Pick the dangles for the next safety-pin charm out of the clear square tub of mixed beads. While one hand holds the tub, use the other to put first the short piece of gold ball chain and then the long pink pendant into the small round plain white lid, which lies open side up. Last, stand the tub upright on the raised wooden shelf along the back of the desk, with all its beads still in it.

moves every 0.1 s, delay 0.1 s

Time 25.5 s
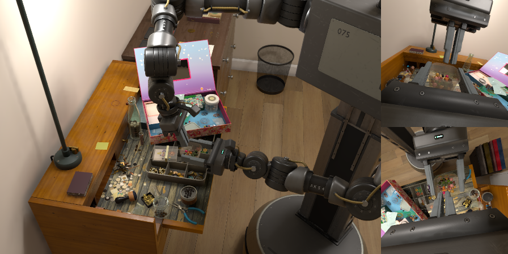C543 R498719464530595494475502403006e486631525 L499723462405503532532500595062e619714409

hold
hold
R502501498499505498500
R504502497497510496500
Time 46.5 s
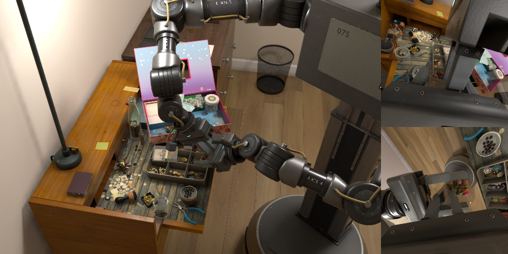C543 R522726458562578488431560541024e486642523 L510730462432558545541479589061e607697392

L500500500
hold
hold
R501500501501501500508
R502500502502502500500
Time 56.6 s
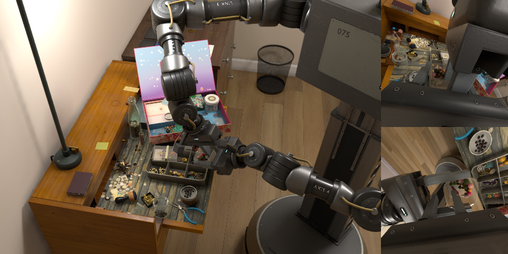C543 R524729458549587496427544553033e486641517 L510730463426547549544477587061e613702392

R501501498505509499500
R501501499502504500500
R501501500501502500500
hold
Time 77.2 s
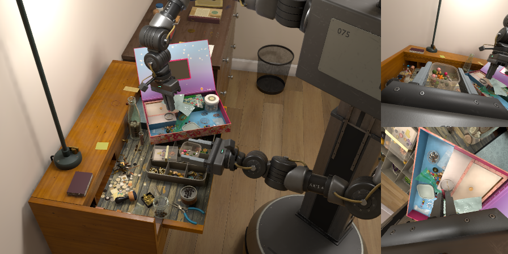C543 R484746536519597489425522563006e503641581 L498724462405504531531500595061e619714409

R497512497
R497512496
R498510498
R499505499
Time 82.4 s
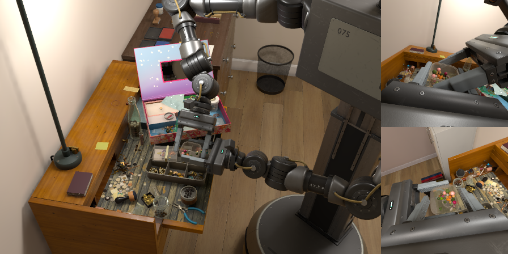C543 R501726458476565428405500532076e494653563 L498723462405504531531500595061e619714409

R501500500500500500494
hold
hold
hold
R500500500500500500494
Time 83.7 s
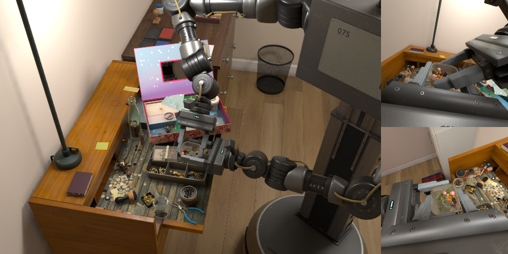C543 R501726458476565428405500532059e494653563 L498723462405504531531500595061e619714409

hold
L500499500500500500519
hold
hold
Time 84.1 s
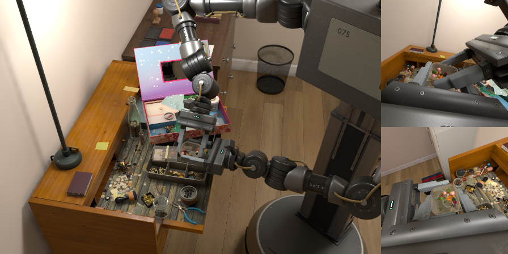C543 R501726458476565428405500532059e494653563 L498723462405504531531500595062e619714409

hold
R500499499500500500504
hold
L505500498
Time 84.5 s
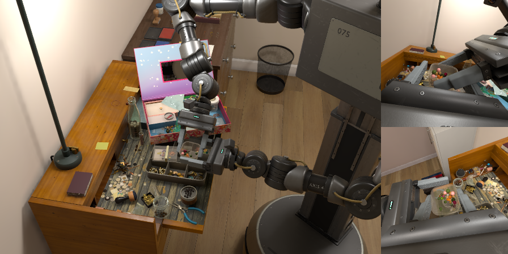C543 R501726458476565428405500532058e494653563 L498723462405504531531500595080e619714409

L513500496
R501500500 L524500492
L534498489
L536498489e532511483
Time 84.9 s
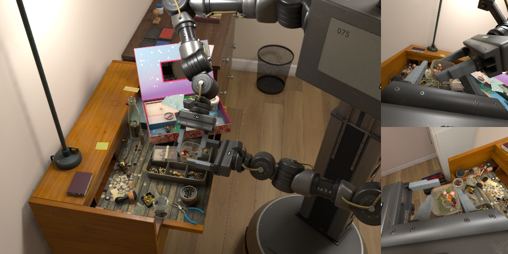C543 R501726458476565428405500532058e494653563 L507723459405504531531500595080e627717403

L529499491
L517499495
L507500498
hold
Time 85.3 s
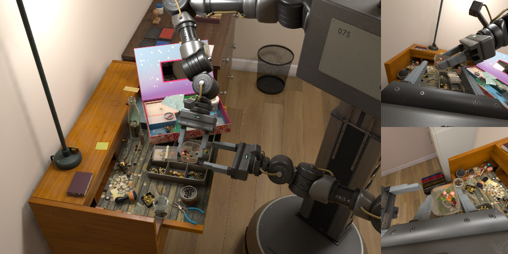C543 R501726458476565428405500532058e494653563 L516723456405504531531500595080e635719399

hold
hold
R494499503500502500500e500496501
R485499507500504500500e501494505
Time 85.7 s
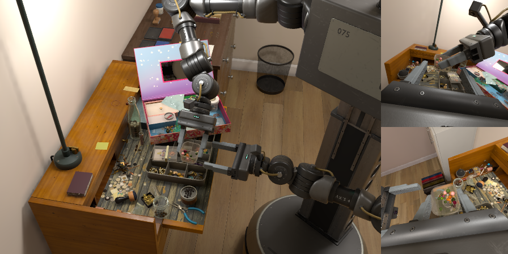C543 R500726458475565428406500533058e494652563 L516723456405504531531500595080e635719399

R475500512500507500500e503494510
R468501517500509500500e505494513
R462500520500511500500
R458499522500513500500
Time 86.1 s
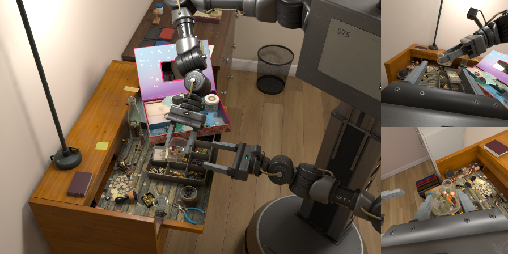C543 R487726465466565432410500544058e496650568 L516723456405504531531500595080e635719399

R456499522500514500500
R455500523500514500500
R455500523500513500500
R455500524501513501500
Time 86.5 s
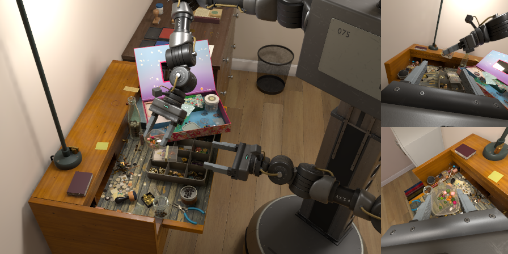C543 R470726474455565439420501560058e498648572 L516723456405504531531500595080e635719399

R456500523501513501500
R456500523500514500500
R456499523500514500500e499496499
R456500523500514500500e497496495
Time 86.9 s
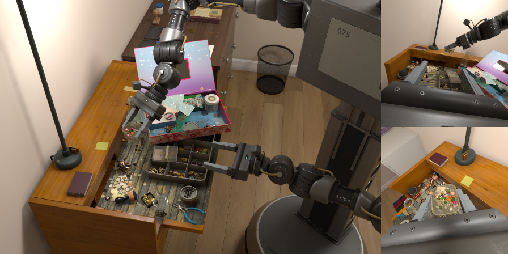C543 R448726486443565450435501576058e499647574 L516723456405504531531500595080e635719399

R456499523500513500500
R456499524501513500500
R457500524501513501500
R457501523500514501500
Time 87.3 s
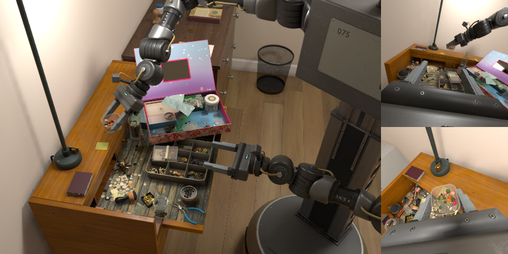C543 R429726496434565463451500587058e497646572 L516723456405504531531500595080e635719399

R459504522500513500500
R461508522501512500500
R472516515500509500500
R484523509500505500500
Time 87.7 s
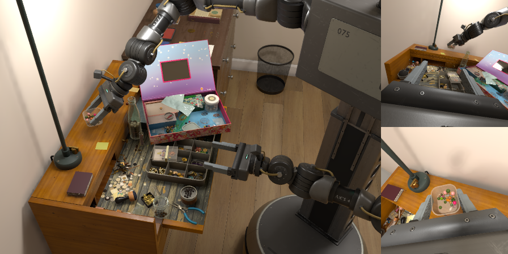C543 R414728504429565474466500594058e495648568 L516723456405504531531500595080e635719399

R494522504e496509487
R499516501
R501508500
R502503499500501500500
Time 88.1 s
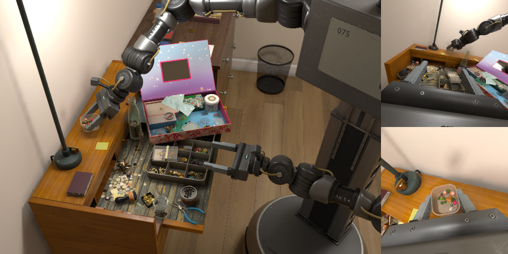C543 R412737506428565476468500595058e493652562 L516723456405504531531500595080e635719399

hold
hold
R500502500
R500505500
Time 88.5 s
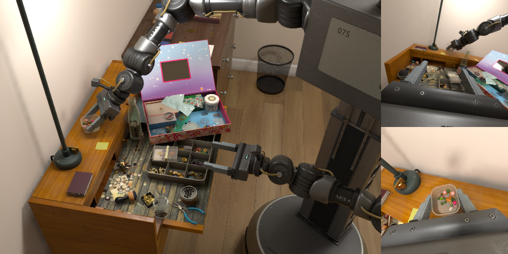C543 R412737506428565476469500595058e493652562 L516723456405504531531500595080e635719399

R500506500
R500506500
R501504500
hold
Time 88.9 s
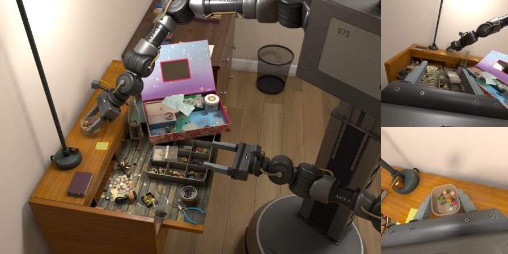C543 R412739506428565476469501595058e493653561 L516723456405504531531500595080e635719399

hold
hold
R500502500501499500522
hold
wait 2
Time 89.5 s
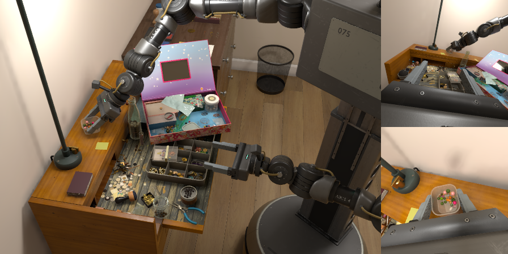C543 R412739506428565476468500595058e493653561 L516723456405504531531500595080e635719399

hold
hold
R501496500
R501489500
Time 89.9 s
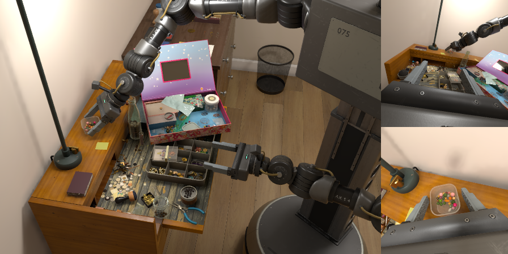C543 R412740506428565476468500595080e493653561 L516723456405504531531500595080e635719399

R503479501
R507470502
R515465505
R524465508
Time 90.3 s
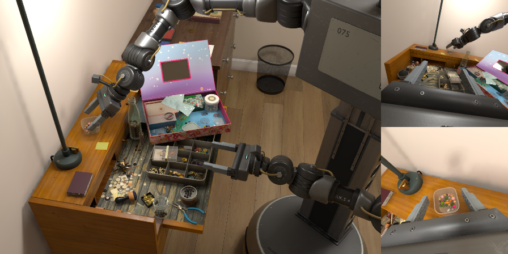C543 R414730506428565476468500595080e496648568 L516723456405504531531500595080e635719399

R526469509
R521477507
R513486504
R505494501
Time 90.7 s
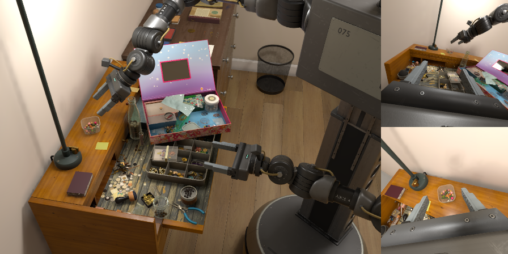C543 R424718510428565476468500595080e501643578 L516723456405504531531500595080e635719399

hold
R500500500
hold
hold
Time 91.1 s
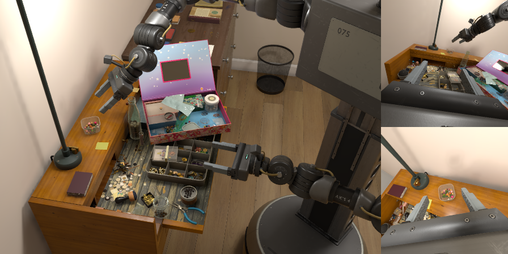C543 R424717510428565476468500595080e501643578 L516723456405504531531500595080e635719399

hold
hold
hold
hold
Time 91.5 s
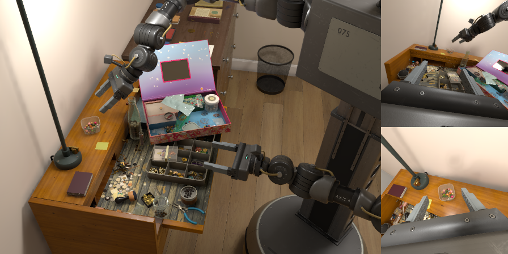C543 R424717510428565476468500595080e501643578 L516723456405504531531500595080e635719399

hold
hold
hold
hold
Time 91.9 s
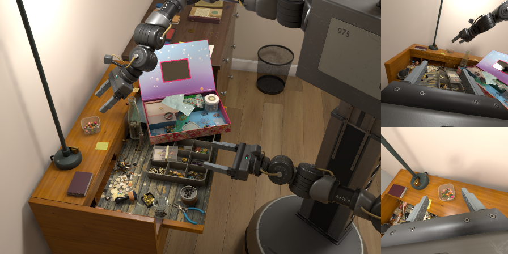C543 R424717510428565476468500595080e501643578 L516723456405504531531500595080e635719399

done
